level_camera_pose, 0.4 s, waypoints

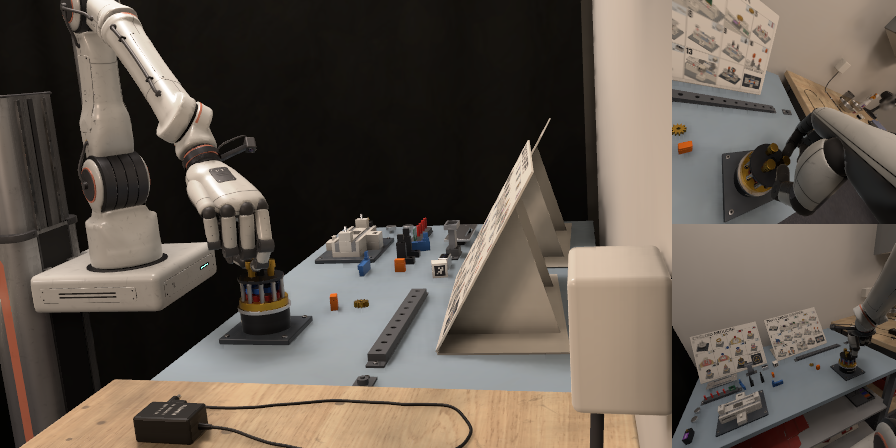R -172 312 1277, 3 100 -4, 55 -5 -84, 5, tips 24 48 154, 25 85 157, 9 63 92, -14 59 82, -31 59 74. Base. Camera 424, -2 19 98, 100 9 0
R457578569503600496555495416005t500500500i500500500m500500500r500500500l500500500 B500500500

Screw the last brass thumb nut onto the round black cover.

R457578569504600496564495424004i500499500m500499500l499500500
